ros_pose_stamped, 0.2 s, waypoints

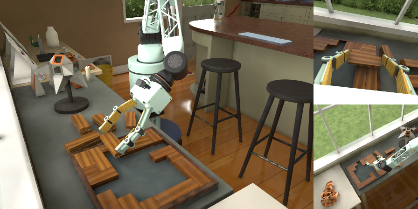R 833 -626 86, 0 -78 -62, -100 -1 1, 133. Base. Camera 1561 -887 581, -77 47 -44, 53 85 -2
pose: {position: {x: 0.8334, y: -0.6264, z: 0.0858}, orientation: {x: 0.641, y: -0.632, z: 0.305, w: 0.312}}
gripper: {position: 0.1332}
base: {forward: 0.0000, left: 0.0000, turn_left: 0.000}

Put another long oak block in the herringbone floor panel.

pose: {position: {x: 0.8717, y: -0.6362, z: 0.0828}, orientation: {x: 0.635, y: -0.632, z: 0.316, w: 0.312}}
gripper: {position: 0.1244}
base: {forward: -0.0002, left: 0.0000, turn_left: 0.000}
